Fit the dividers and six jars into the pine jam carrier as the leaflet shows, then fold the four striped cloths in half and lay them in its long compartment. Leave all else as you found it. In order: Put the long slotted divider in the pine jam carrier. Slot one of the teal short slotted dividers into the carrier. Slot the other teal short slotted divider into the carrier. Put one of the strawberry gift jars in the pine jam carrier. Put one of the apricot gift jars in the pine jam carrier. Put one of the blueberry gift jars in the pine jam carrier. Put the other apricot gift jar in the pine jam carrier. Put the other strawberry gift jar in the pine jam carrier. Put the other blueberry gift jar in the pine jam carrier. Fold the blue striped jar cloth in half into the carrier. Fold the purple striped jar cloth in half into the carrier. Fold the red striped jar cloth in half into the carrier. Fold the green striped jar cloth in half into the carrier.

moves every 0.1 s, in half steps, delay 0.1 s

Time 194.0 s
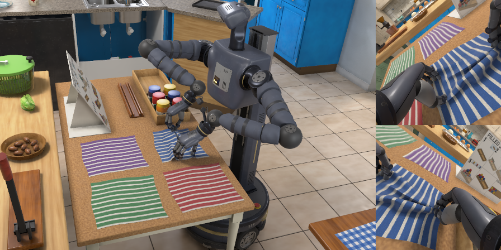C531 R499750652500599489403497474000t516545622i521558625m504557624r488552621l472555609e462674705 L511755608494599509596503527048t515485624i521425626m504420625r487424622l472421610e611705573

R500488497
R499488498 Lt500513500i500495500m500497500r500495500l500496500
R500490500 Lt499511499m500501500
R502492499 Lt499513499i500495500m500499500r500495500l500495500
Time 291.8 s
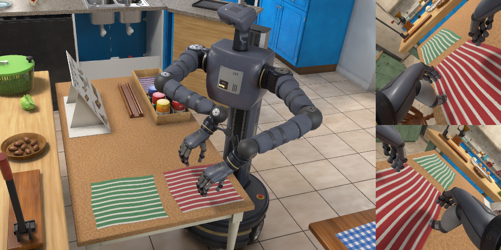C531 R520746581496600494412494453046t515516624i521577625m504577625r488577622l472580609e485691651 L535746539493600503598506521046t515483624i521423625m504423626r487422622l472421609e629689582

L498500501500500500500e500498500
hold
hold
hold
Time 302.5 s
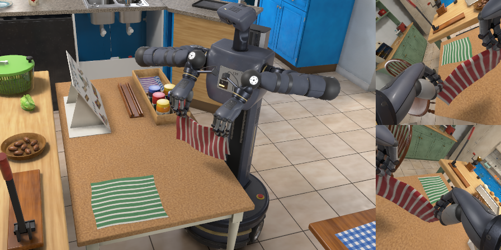C531 R508697594505600495442499418000t515543622i521555625m504554624r488551622l473552609e462669671 L542697566494600504571501570000t516454621i521442625m504443624r488446621l473443609e642660591

R497494503 L501494507
hold
hold
hold
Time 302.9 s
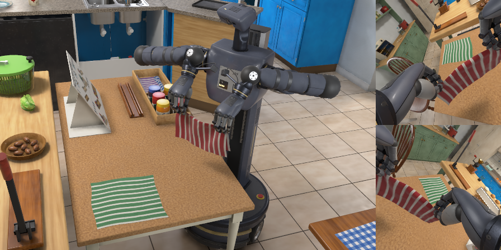C531 R507695595505600495445499417000t515543622i521555625m504554624r488551622l473552609e461669672 L542695567494600505569500572000t516454621i521442625m504443624r488446621l473443609e642658591

hold
B500500497
B500500491
B500500483
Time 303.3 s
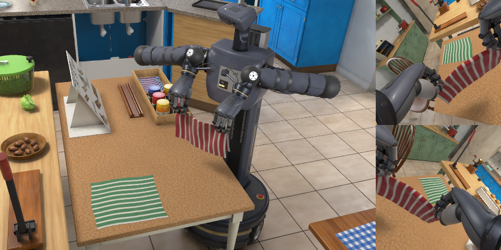C531 R507695595505600495444499417000t515543622i521555625m504554624r488551622l473552609e461669672 L542695567495600505569500572000t516454621i521442625m504443624r488446621l473443609e641658591

B500500474
R497500503 B500500467
B500500460
L498498501 B500500453
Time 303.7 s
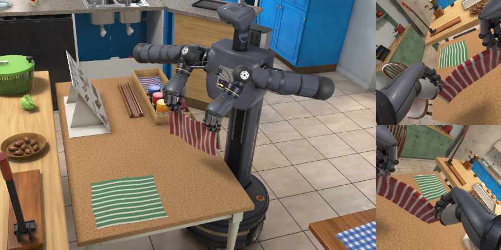C531 R499695601505600495439499421000t515543622i521555625m504554624r488551622l473552609e458669680 L532695570495600505574500567000t516454621i521442625m504443624r488446621l473443609e633659587

R498500501 B500500446
L497500503 B500500441
L497500503 B500500436
B500500431
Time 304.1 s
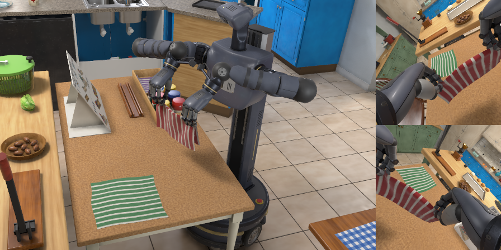C531 R483695614504600494427499432000t515543622i521555625m504554624r488551622l473552609e455669699 L511695579496600506584500555000t516454621i521442625m504443624r488446621l473443609e613658580

B500500427
B500500423
R500498503 B500500420
B500500418
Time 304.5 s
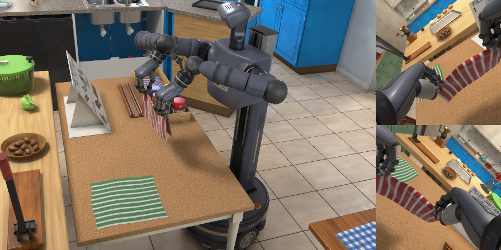C531 R464695637503600493414499449000t515543622i521555625m504554624r488551622l473552609e456669726 L484695596497600507593500536000t516454621i521442625m504443624r488446621l473443609e584658575

L500500503498500501500 B500500416
B500500415
B500500416
L500498500 B500500417
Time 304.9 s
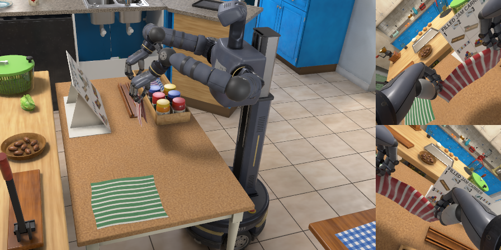C531 R450695667501600493404499472000t515543622i521555625m504554624r488551622l473552609e464669756 L459695623499600507599501511000t516454621i521442625m504443624r488446621l473443609e551658578

R500500500 B500500418
B500500420
B500500423
B500500427
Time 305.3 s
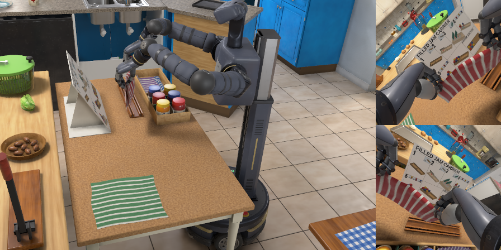C531 R444695700499600493400499496000t515543622i521555625m504554624r488551622l473552609e479669782 L441695655500600507599501487000t516454621i521442625m504443624r488446621l473443609e519658588

B500500431
B500500436
R502500499 L502500499 B500500441
B500500448
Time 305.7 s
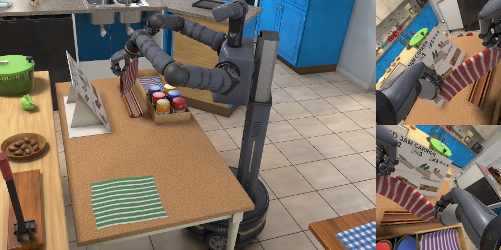C531 R445695728498600493401499517000t515543622i521555625m504554624r488551622l473552609e496669801 L433695685502600507594501466000t516454621i521442625m504443624r488446621l473443609e495658603

L500500497 B500500454
B500500461
R500498497 L500498497 B500500468
B500500476
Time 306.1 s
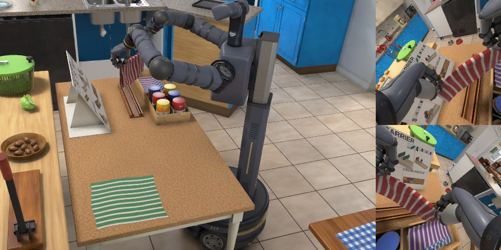C531 R449695747497600493405499531000t515543622i521555625m504554624r488551622l473552609e510669812 L431695705502600506588501453000t516454621i521442625m504443624r488446621l473443609e481658616

R500500497 L500500497 B500500484
R500500497 L502500496 B500500491
hold
hold
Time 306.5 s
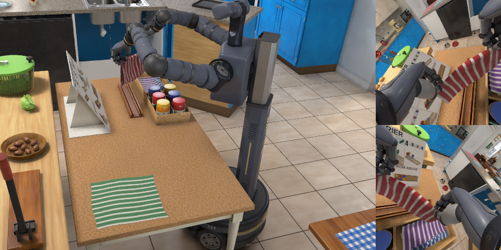C531 R451695753497600493407499536000t515543622i521555625m504554624r488551622l473552609e515669815 L431695713503600506586501449000t516454621i521442625m504443624r488446621l473443609e477659621

L500500500
R500500500
hold
hold
